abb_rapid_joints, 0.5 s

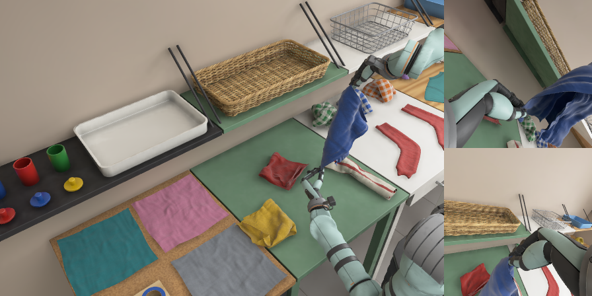R joints 149 46 -109 112 112 -89 173, 493 -31 452, 41 30 -86, 70 -71 9, 0, tips 13 32 105, 18 41 105, 6 39 105. L joints 9 3 -13 94 118 -22 -4, 507 36 151, 30 -93 22, -95 -31 0, 0, tips 11 -34 105, 17 -40 105, 4 -42 106. Torso joints 237. Base. Camera -71 796 1028, 64 -42 -65, -58 -81 -4
T_ROB_R: MoveAbsJ [148.8,46.4,-108.8,112.1,111.7,-88.6,172.9], vmax, fine, tool0;
T_ROB_R: g_MoveTo 0.0;
T_ROB_R: Set_thumb [13.3,32.2,105.3];
T_ROB_R: Set_index [17.7,40.8,105.0];
T_ROB_R: Set_middle [6.4,39.4,105.4];
T_ROB_L: MoveAbsJ [8.8,2.5,-13.4,93.8,118.2,-22.3,-4.3], vmax, fine, tool0;
T_ROB_L: g_MoveTo 0.0;
T_ROB_L: Set_thumb [11.0,-33.9,105.3];
T_ROB_L: Set_index [17.4,-40.0,104.8];
T_ROB_L: Set_middle [4.5,-41.9,105.5];
Set_torso [236.9];
Set_base [0.0,0.0,0.0];

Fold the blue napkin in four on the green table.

T_ROB_R: MoveAbsJ [145.4,53.5,-107.4,117.8,103.5,-83.8,169.6], vmax, fine, tool0;
T_ROB_R: Set_thumb [15.2,55.1,95.3];
T_ROB_R: Set_index [16.5,28.5,99.0];
T_ROB_R: Set_middle [4.3,32.9,102.0];
T_ROB_L: MoveAbsJ [9.8,9.6,-15.1,99.7,100.5,-20.4,16.7], vmax, fine, tool0;
T_ROB_L: Set_thumb [15.0,-55.1,96.6];
T_ROB_L: Set_index [16.0,-26.2,98.2];
T_ROB_L: Set_middle [4.3,-35.0,101.6];
Set_base [0.1,0.0,0.0];
